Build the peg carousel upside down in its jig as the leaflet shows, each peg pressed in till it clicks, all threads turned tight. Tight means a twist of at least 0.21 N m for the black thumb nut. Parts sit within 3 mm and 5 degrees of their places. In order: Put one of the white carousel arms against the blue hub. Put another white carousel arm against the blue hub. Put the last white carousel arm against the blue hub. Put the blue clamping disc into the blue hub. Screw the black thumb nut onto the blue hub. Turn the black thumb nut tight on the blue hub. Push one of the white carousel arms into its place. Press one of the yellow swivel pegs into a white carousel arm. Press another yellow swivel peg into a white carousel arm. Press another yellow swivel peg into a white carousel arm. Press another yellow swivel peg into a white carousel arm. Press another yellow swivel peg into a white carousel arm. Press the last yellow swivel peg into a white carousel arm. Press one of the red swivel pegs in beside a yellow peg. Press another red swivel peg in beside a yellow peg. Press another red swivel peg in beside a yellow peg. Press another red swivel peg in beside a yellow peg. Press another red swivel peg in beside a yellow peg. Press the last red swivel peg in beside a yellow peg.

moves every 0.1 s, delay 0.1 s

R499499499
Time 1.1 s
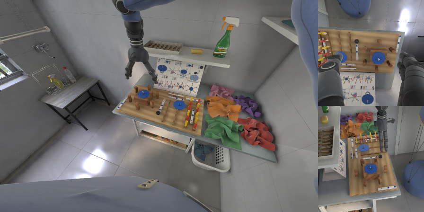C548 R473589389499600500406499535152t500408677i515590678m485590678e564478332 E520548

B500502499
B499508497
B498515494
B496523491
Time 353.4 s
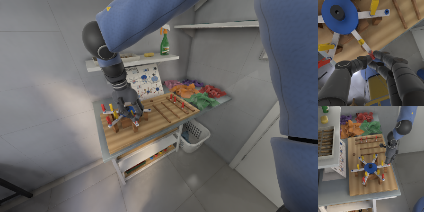C535 R466589353513599509598488487000t500492675i515514679m485503675e553455338 E490535

R499500498500500500500t500499500i500501500m500501500
R499499498t500498500i500501500m500502500
Rt500497500i500502500m500503500
Rt500496500i500503500m500504500
R499499499t500492500i500504499m500509501
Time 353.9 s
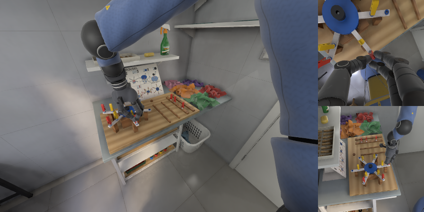C535 R466589353513599509598488487000t500490675i515516679m485505675e553455338 E490535

R499493499t500491501m500510502
R500486499t500494501i500501499
R502475503500502500500t500498501i500499500m500505502
R505467509500505501500i500498500
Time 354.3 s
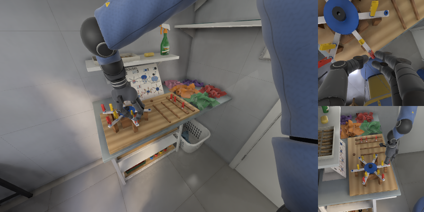C535 R466587353513599509598488487013t500481676i515520678m485514677e554454337 E490535

R515474526501513502500m500502501e523496495
R526489542501521503500e528506505
R533501552501526503500
R534506556501527503500
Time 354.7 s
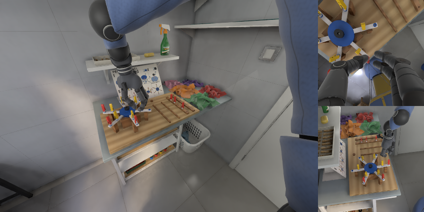C535 R472577363512599507595491470013t500481676i515518678m485517678e564452335 E490535

R533508554501527502500
R533510553501527502500e522521516
R532511552501526502500e520521515
R533511553501526502500e518523516
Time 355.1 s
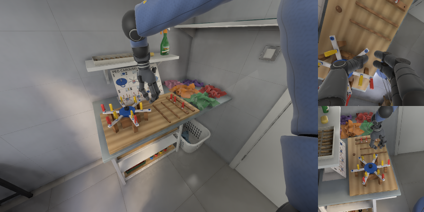C535 R487581386509600503576495435013t500481676i515518678m485517678e575461341 E490535

R533512553501527501500e514523517
R533512553501527501500e511524517
R533512554501527501500e508525518
R532512552501526500500e505525518
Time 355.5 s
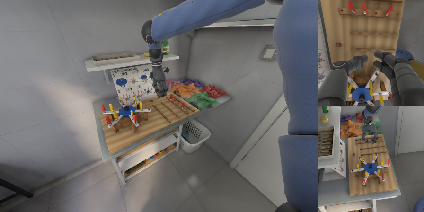C535 R501586409507600499546496411013t500481676i515518678m485517678e582470348 E490535

R531511550500525500500e501524517
R528510546500523500500e498523516
R524509540501520500500e496520514
R520507533501517500500
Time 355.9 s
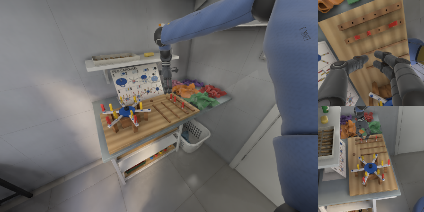C535 R515591430505600495511494401013t500481676i515518678m485517678e583479354 E490535

R515510525501513499500
R509513516501508499500
R504513509501504499500
R502509505501503500500
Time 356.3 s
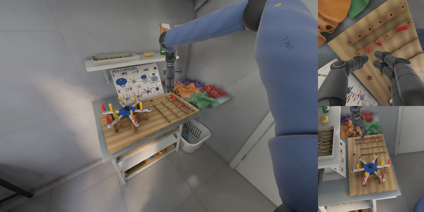C535 R522596442504600494492494401013t500481676i515518678m485517678e582486359 E490535

R501504501
hold
R499498499
hold
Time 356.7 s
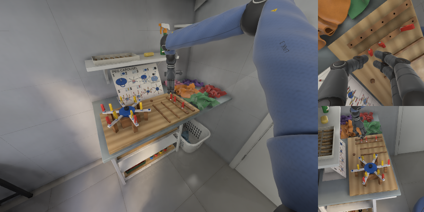C535 R523599443503600494489494401013t500481676i515518678m485517678e582488359 E490535

hold
hold
R499502499500499500500
R498506500500498500500
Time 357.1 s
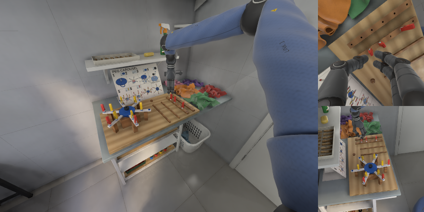C535 R523599444503600494489495401013t500481676i515518678m485517678e582488360 E490535

R498509500
R499509499
R500508499
R500507499
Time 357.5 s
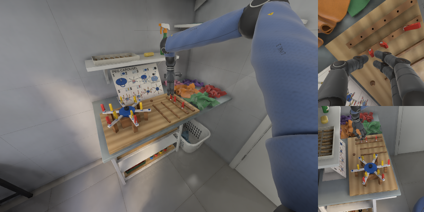C535 R523603444504600494491494401013t500481676i515518678m485517678e582490361 E490535

R499505498
R499502498
R499500499
hold
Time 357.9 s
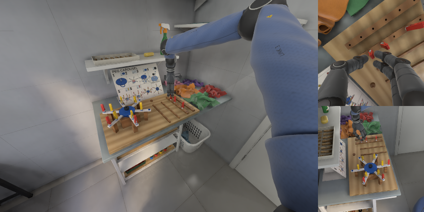C535 R523606444504600494491494401013t500481676i515518678m485517678e583491361 E490535

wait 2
Rt500504500i500495500m500495500
hold
Rt500504500i500494500
Rt500504500i500494500m500495500
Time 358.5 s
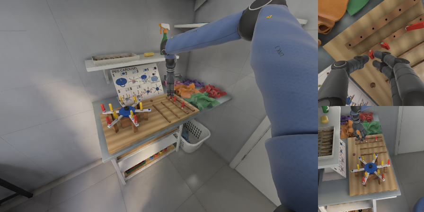C535 R523606444503600494491494401008t500484676i515515678m485514678e583491362 E490535

Rt500504500i500494500m500495500
Rt500499500i500499499m500495500
R499498499t500504498i500495498m500498499
Rt500511495i500490495m500494497
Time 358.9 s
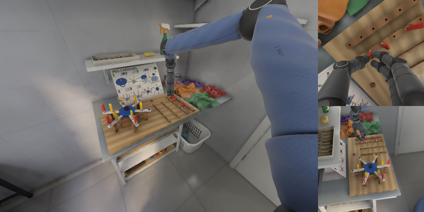C535 R523606444503600494491495401002t500486677i515512679m485509678e583491362 E490535

Rt500518491i500485493m500490494
R499497499t500518492i500484493m500489495
R498493498500501500500i500482492
R495487497500502500500
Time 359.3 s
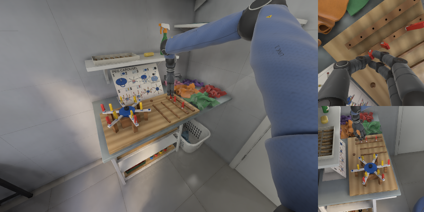C535 R522606444504600494491494401000t500489675i515512678m485502674e582491361 E490535

R484482494500507500500
R472479490501514500500i500481492
R458480486501521500500e483499503
R448482483501526501500e475494502
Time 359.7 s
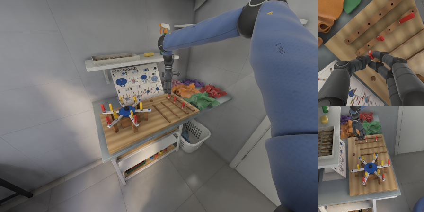C535 R516599442502600494480495402000t500490675i515512679m485501675e580489361 E490535

R442483481500528501500e470492501
R441482480500529501500e471497503
R441482480499529502500e470496501
R441483480499529502500e468496500
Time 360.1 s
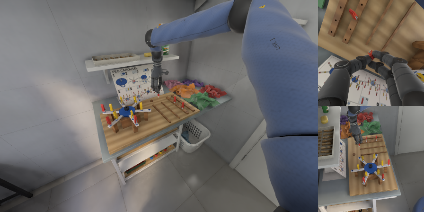C535 R494592435500600495444495417000t500490675i515512679m485501675e570486361 E490535

R441483481499529502500e468496500
R441485480499529502500e467496499
R441488480499529501500e467502502
R441491480498529501500e466505502
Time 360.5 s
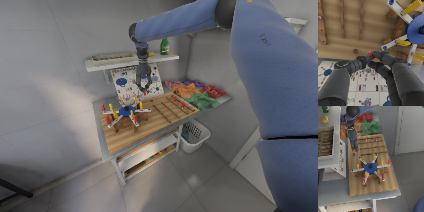C535 R469586427495600494415493448000t500490675i515512679m485501675e557483360 E490535

R445496482498528502500e467505502
R450498484498525502500e471508502
R457499485498522502500e476512505
R463499487499519501500e479513505
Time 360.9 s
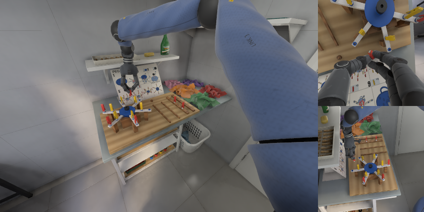C535 R446584420492599494401491486000t500490675i515512679m485501675e543484360 E490535

R470500489499515501500e481507502
R476500491499511501500e483501498
R484500494499507501500e489500498
R490502496500505501500
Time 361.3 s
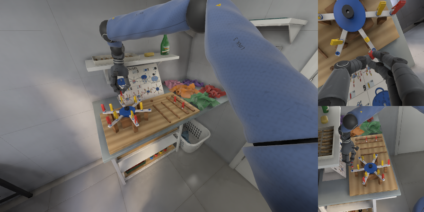C535 R433584416489599494401490509000t500490675i515512679m485501675e535485360 E490535

R495501498i500480491
hold
hold
hold
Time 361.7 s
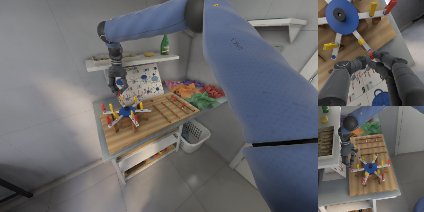C535 R430585415488599494402489513000t500490675i515512679m485501675e534486360 E490535

hold
R499500499
R497502500499500499500
R497502500499500498500
R498502499499500498500
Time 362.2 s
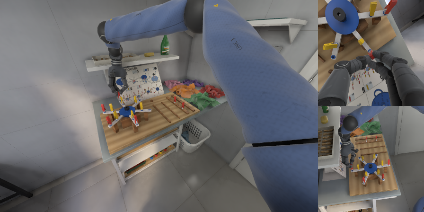C535 R430585415488599494401489513000t500490675i515512679m485501675e533486360 E490535

R499502499
R500504499t500514494i500479491
R499505499
R499505499
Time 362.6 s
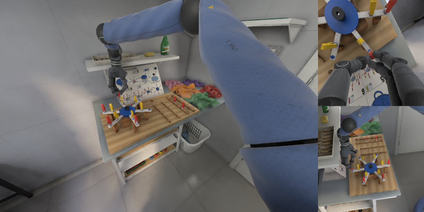C535 R429587416490599493401491514000t500490675i515512679m485501675e531487360 E490535

R499506498
R499508498
R499509499
R499508499
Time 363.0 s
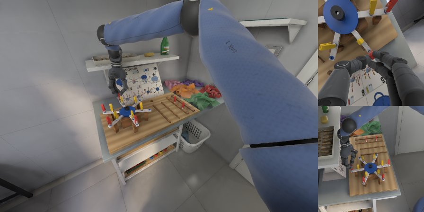C535 R429588416490599493401491514000t500490675i515512679m485501675e531488361 E490535

hold
hold
R499502498t500511496i500483493m500495498
R499500499t500504498i500493497m500498499
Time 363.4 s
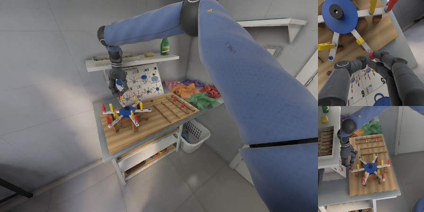C535 R429589416490599493401491514000t500490675i515512679m485501675e531488361 E490535

R499499499t500499500i500501500m500501500
Rt500498500i500502500m500502500
Rt500497500i500503500m500504500
R499499498t500496500i500504500m500505500
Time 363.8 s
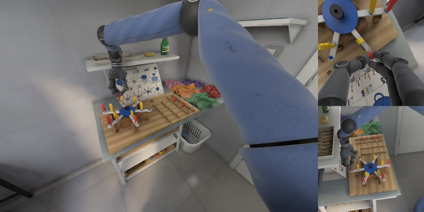C535 R429589416490599493401491513000t500488676i515514679m485503675e531488361 E490535

R499494498t500493501i500505500m500510502
R500486499t500493501m500511503
R504474500500498500500t500497501i500501500m500509503
R511468501501495500500i500499499m500506501e501482489
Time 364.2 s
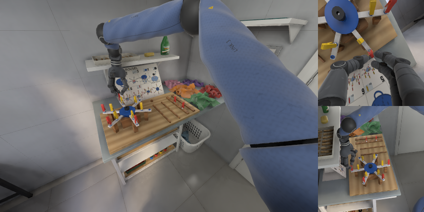C535 R430586416490599493401491513012t500481676i515519679m485512677e531487360 E490535

R529477504501486500500m500503501e514480490
R547489508502478500500
R559502511502474499500
R561509510502473499500m500501500
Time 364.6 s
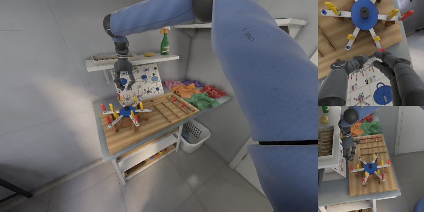C535 R444578418492599494401491490013t500481677i515517678m485517678e538479356 E490535

R559511509501472499500e533490495
R560510509501472499500e530489493
R559509509501473499500e532498499
R561510510502472499500e535504502
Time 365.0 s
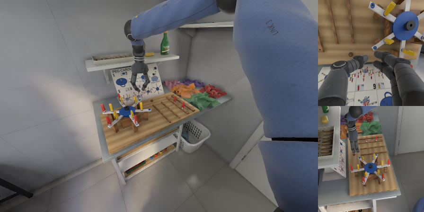C535 R470583423495600493413492451013t500481677i515517678m485517678e554473354 E490535

R560511510501472499500e536509504
R558510510501473499500e532507502
R558510510501473498500e533510503
R556509509501473498500e530509501
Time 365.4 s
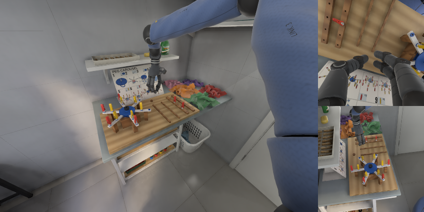C535 R495588427498600494440494421013t500481677i515517678m485518678e571475354 E490535

R553509508500475498500
R548508507500478499500e522506499
R540508506500481499500e522511503
R534509505500484499500e517511503
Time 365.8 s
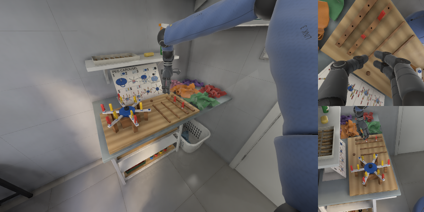C535 R517592431501600494471495405013t500481677i515517678m485518678e584477353 E490535

R526510504500487499500
R519510502500491499500
R511509501500495499500
R506507500500497499500
